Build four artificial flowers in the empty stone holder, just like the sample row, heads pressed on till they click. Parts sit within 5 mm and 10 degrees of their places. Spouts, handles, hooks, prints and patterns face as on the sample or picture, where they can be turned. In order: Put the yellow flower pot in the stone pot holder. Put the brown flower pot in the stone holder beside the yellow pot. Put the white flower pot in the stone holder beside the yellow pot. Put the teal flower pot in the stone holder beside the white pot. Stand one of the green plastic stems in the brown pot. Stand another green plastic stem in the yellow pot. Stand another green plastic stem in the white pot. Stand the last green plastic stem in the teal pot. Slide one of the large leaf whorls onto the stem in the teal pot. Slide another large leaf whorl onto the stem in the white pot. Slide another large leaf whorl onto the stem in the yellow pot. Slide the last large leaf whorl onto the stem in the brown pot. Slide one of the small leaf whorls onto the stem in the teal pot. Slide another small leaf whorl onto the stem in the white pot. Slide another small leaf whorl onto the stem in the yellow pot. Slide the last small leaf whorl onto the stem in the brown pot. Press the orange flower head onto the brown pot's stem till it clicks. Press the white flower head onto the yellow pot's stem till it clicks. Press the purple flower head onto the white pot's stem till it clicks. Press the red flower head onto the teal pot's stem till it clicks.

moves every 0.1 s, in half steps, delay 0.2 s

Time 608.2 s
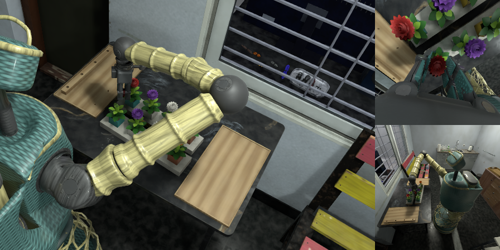C551 R478806530500600500513500401034e560710452

R483518488
R496520495501500502504
R500518500
R500518500500500500490
R498518501500500500490
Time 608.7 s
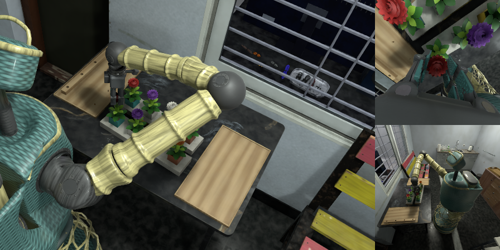C551 R473810527500600500513500401040e559710455

R498516501500500500490
hold
hold
hold
hold
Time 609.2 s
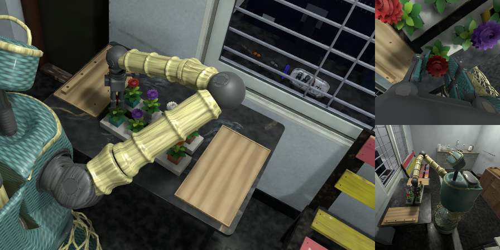C551 R473814527500600500513500401043e559711456

hold
R500506500
R500510500500500500514
R500508500
hold
hold
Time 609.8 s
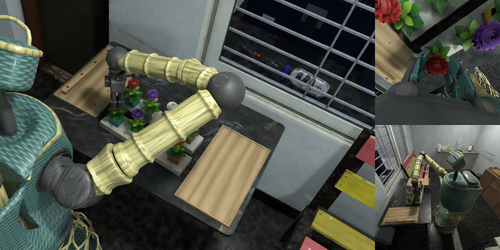C551 R473816527500600500513500401057e559712457

R500498500
R500490500
R500482500
R498474501
R498468501
R500468500
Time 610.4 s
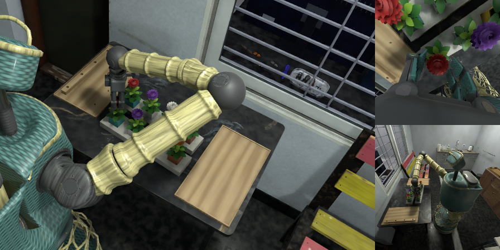C551 R473814527500600500513500401058e559711456

R500472500
R500484500
hold
hold
R500500500500500500460
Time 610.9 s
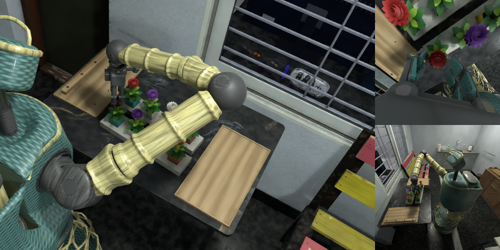C551 R473806527500600500513500401058e559708453

R498500501500500500460
R498500501500500500460
R500500500500500500460
R499500498500500500481
hold
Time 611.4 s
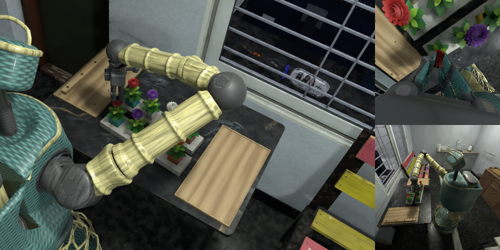C551 R473807527500600500513500401007e559708453

R498502501
R500508500
R500512500
R500514500
R500510500
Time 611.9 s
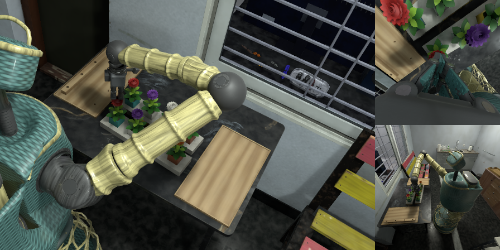C551 R473808527500600500513500401000e559709453

hold
hold
R500514500
R498522501
R500530500
R501536502
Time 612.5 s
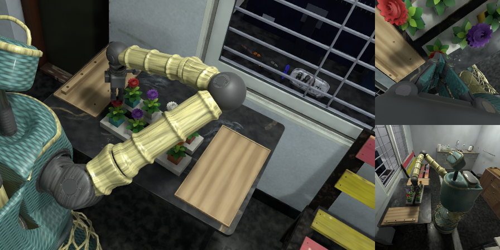C551 R473809527500600500513500401000e559709454

hold
R502538499
hold
hold
hold
R503522501
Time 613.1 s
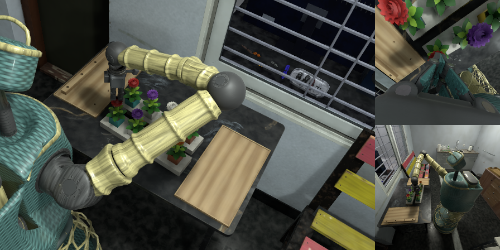C551 R473809527500600501513501401000e559709454

R502504499
R500478500
R498450496
R495432480
R495428465500500500540
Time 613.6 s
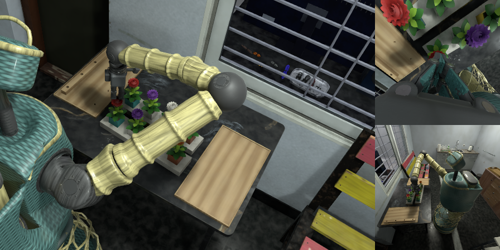C551 R473806527500600500513500401000e559709453

R495426452499500498540
R494424443499500498540
R492426444498500501540
R494434448498500501540
R497452460498500501540
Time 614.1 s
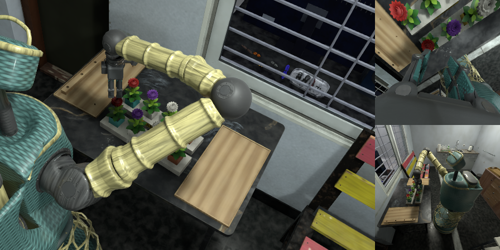C551 R472785515500600501513501401047e559701439

R495468474498500501533
R497484488
hold
hold
hold
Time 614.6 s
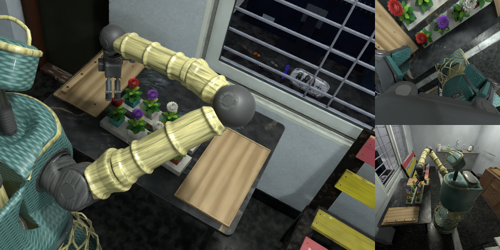C551 R471775507500600500513500401112e560697429

hold
hold
hold
hold
hold
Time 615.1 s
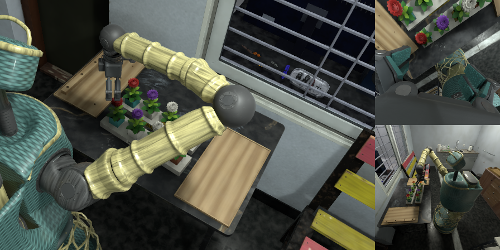C551 R471775507500600500513500401112e560697429

hold
hold
hold
hold
hold
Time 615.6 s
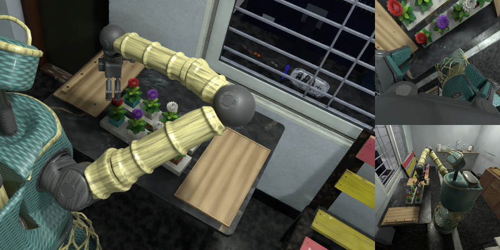C551 R471775507500600500513500401112e560697429

done
